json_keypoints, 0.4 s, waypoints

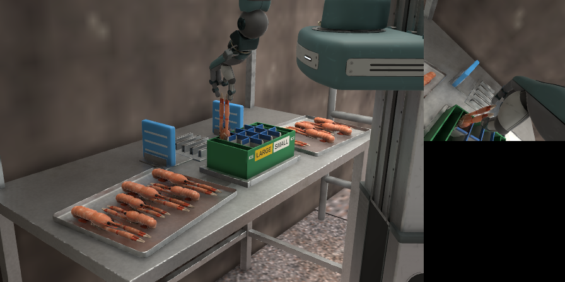R 295 -360 231, -8 -10 -99, 66 -75 2, 22, tips 15 21 124, 15 72 125, 6 43 72. Base. Camera 320 925 522, 1 -95 -32, -100 -1 0
{"arm": {"points": [304.6, -348.0, 350.4, 281.4, -344.0, 230.9, 308.9, -375.4, 231.8], "thumb": [15.2, 21.0, 124.2], "index": [14.9, 72.3, 125.0], "middle": [6.4, 43.1, 72.2]}, "base": [0.0, 0.0, 0.000]}

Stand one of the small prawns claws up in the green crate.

{"arm": {"points": [304.6, -347.9, 380.3, 281.2, -343.8, 260.8, 308.8, -375.3, 261.7], "thumb": [15.5, 21.1, 124.2], "index": [15.0, 71.4, 125.0], "middle": [6.4, 43.4, 73.5]}, "base": [0.3, 0.0, 0.000]}
